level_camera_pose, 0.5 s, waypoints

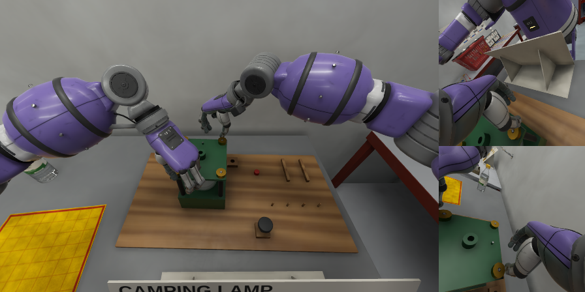R -12 349 385, 0 100 0, -82 0 58, 35, tips 13 26 123, 23 75 125, 6 76 126, -10 40 66. L -88 349 216, 0 100 0, -82 0 58, 35, tips 18 -26 124, 24 -76 125, 6 -75 125, -10 -40 66. Base. Head 0 47. Camera 1287, 0 73 68, 100 0 0
R497587346500600500418500558035t500500500i500500500m500500500r500500500 L478587304500600500418500558035t500500500i500500500m500500500r500500500 B500500500 E500500

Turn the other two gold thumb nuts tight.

R502588340500600500418500557046t503488502m500501500 L477587310500600500418500557046t498511501m500499500
